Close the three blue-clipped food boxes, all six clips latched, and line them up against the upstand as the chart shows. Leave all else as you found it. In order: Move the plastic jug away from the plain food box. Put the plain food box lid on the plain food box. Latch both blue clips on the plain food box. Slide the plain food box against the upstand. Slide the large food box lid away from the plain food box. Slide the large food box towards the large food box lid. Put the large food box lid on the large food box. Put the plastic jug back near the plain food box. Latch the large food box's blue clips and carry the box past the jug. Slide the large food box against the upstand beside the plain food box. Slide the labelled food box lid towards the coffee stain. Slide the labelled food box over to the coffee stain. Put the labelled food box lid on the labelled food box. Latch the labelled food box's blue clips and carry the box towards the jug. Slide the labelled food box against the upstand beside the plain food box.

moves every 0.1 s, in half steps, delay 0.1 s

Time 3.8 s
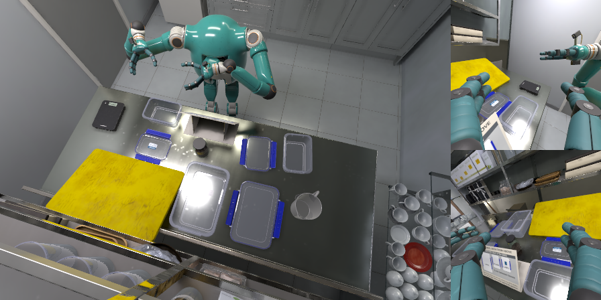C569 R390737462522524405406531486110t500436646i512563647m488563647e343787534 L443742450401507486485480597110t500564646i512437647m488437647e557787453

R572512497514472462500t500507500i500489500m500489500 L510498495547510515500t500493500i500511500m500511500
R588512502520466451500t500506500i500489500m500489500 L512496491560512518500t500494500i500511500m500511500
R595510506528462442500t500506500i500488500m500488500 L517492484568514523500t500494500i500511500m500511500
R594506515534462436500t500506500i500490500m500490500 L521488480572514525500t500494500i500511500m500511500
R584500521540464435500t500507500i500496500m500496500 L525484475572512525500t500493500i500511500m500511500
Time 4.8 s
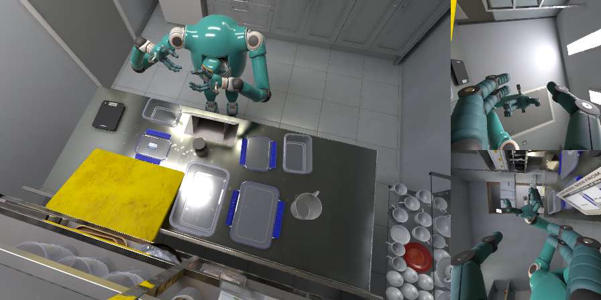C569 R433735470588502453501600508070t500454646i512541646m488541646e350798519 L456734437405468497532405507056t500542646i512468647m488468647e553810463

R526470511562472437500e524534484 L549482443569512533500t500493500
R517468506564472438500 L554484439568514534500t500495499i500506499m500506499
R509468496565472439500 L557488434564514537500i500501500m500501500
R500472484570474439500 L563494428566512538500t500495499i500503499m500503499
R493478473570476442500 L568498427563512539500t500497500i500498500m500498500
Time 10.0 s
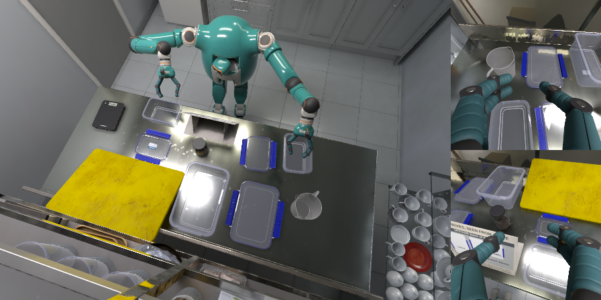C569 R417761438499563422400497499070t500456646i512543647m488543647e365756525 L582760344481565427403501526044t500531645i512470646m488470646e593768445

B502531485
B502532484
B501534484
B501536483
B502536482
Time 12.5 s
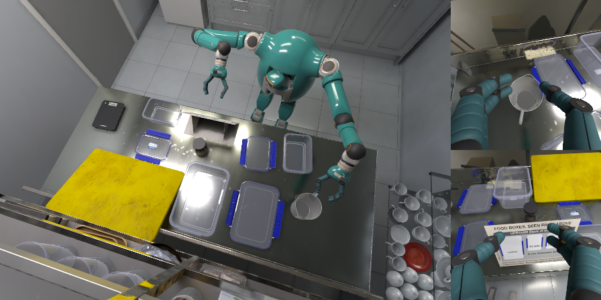C569 R480761435473563427405497532070t500456646i512543647m488543647e460756534 L605760293458565437417501556044t500531645i512470646m488470646e649768385

B501524489
B501521490
B501519490
B501517491
B500515493
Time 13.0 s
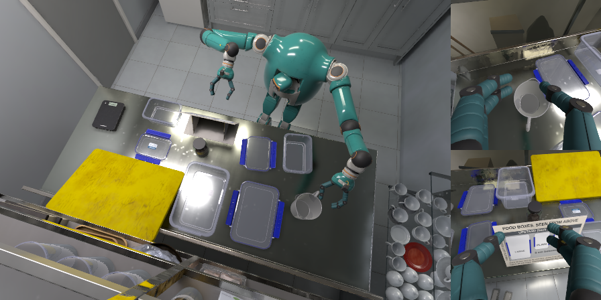C569 R488761433470563428407497536070t500456646i512543647m488543647e471756533 L607760286456565439420501560044t500531645i512470646m488470646e654768377

B500513494
B500510495
B501508496
B501505498
B500503499
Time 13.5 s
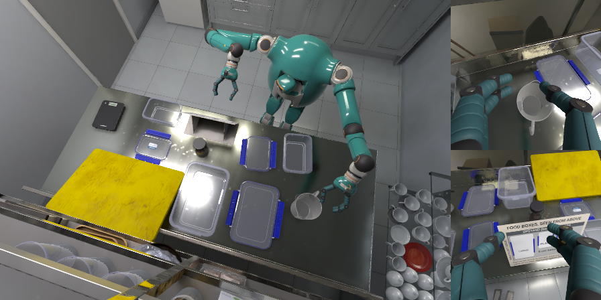C569 R491761432469563429408497538070t500456646i512543647m488543647e476756533 L608760283454565440421501561044t500531645i512470646m488470646e656768373

hold
hold
hold
hold
hold
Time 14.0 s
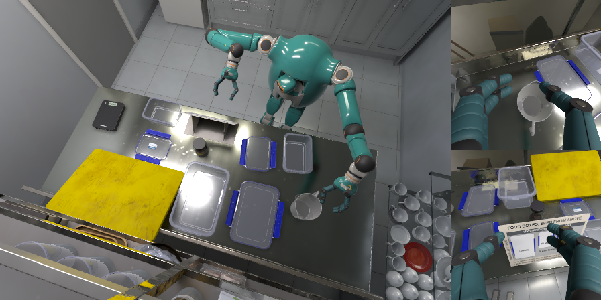C569 R491761432469563429408497538070t500456646i512543647m488543647e476756533 L608760283454565440421501561044t500531645i512470646m488470646e656768373

hold
hold
L501520498
L504544498503500499500
L506576494
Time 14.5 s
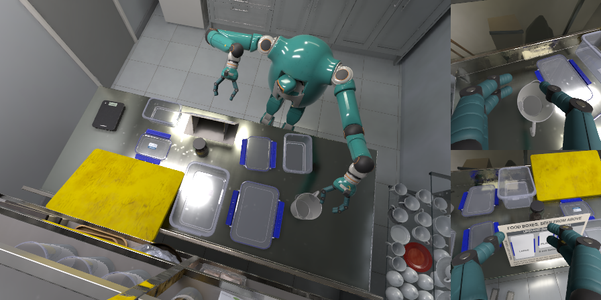C569 R491761432469563429408497538070t500456646i512543647m488543647e476756533 L608765283455566440421501561044t500531645i512470646m488470646e657771373

L510600492503500499500
L512618491504498498500
L511614493504498498500
L509608494504500498500
L506596494503500499500
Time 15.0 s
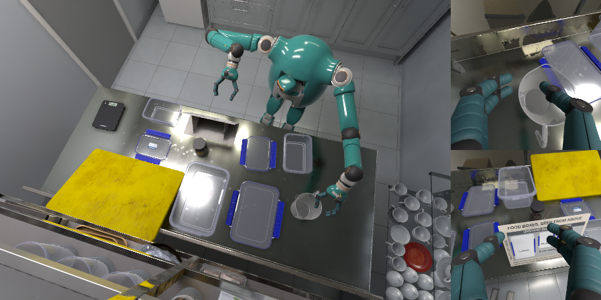C569 R492761432469563429408497538070t500456646i512543647m488543647e476756533 L611795280456569442420501561044t500531645i512470646m488470646e661787377

L504578498
L503562499
L501538498
L500526500
L499512502
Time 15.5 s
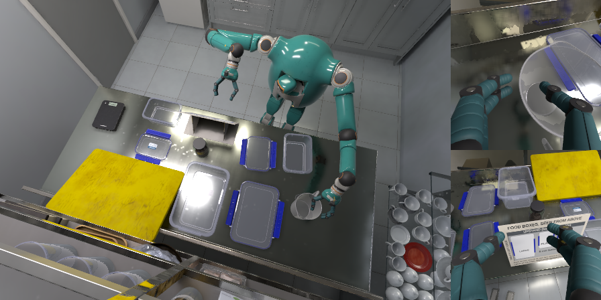C569 R492761432469563429408497538070t500456646i512543647m488543647e476756533 L612809280456569442420500560044t500531645i512470646m488470646e662795379

hold
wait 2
Lt500495500i500505500m500505500
hold
Lt500495500i500505500m500505500
Lt500495500i500505500m500505500
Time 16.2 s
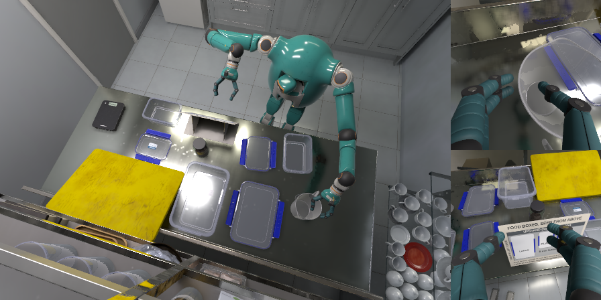C569 R492761432469563429408497538070t500456646i512543647m488543647e476756533 L612810280456569442420500560036t500527645i512474646m488474646e662795379

Lt500495500i500505500m500505500
Lt500495500i500505500m500505500
Lt500495500i500505500m500505500
Lt500495500i500505500m500505500
Lt500495500i500505500m500505500
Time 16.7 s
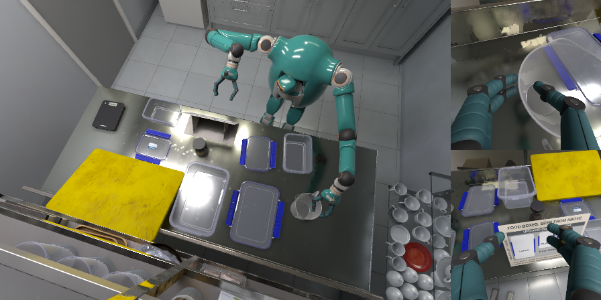C569 R492761432469563429408497538070t500456646i512543647m488543647e476756533 L612810280456569442420500560022t500520645i512481646m488481646e662795379

Lt500495500i500505500m500505500
Lt500495500i500505500m500505500
Lt500496500i500505500m500505500
Lt500495500i500505500m500505500
Lt500496500i500505500m500505500
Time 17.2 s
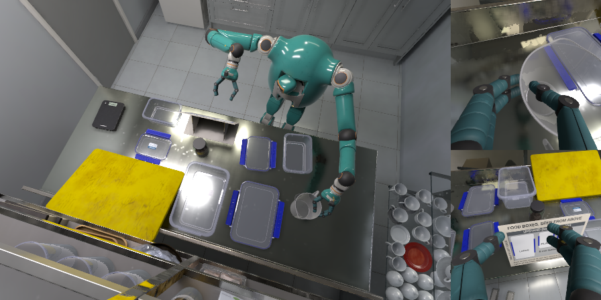C569 R492761432469563429408497538070t500456646i512543647m488543647e476756533 L612810280456569442420500560008t500512645i512487647m488488647e662795379

Lt500495500i500505500m500505500
Lt500495500i500505500m500505500
Lt500499500i500501500m500501500
Lt500492496i500507497m500507497
Lt500483490i500514493m500514493
Lt500478486i500519490m500518490
L500500500t500479487
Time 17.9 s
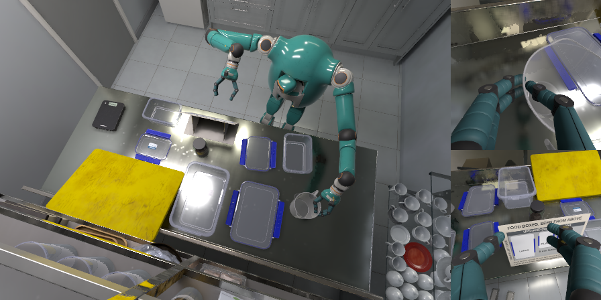C569 R492761432469563429408497538070t500456646i512543647m488543647e476756533 L612810280456569442420500560000t500507645i512492646m488493646e662795379

L500498500t500479488m500518491
L500492500
L503482499
L508470498500498500500
L521462496500496500500
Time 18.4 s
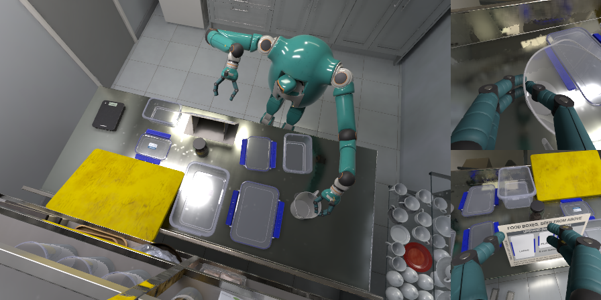C569 R492761432469563429408497538070t500456646i512543647m488543647e476756533 L612807280457569442420500560000t500507644i512494646m488493646e662793379

L541462494502494501500
L562470494502492501500
L581482491500488500500
L592494488500486500500
L597496487500486500500
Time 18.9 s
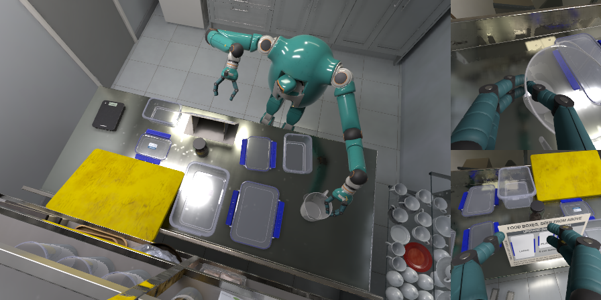C569 R492761432469563429408497538070t500456646i512543647m488543647e476756533 L628800278462569439415500553000t500507645i512494646m488493646e671791379

L599496488500486500500e549488509
L596496488500486500500e545486507
L593500489502486501500
L585510491502488501500
L570514493500490500500
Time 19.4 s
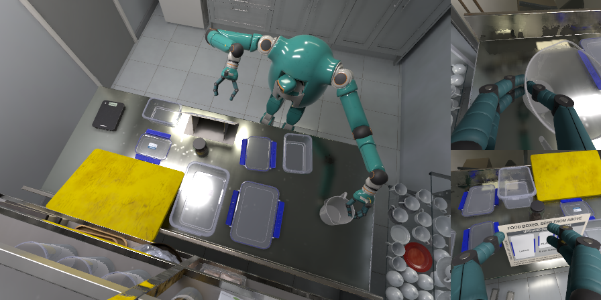C569 R492762432469563429408497538070t500456646i512543647m488543647e476756533 L654800274470570435409500542000t500507645i512494646m488493646e682788381

L550524495500492500500
L530530497
L513530501500498500500
L502528501
L500524500
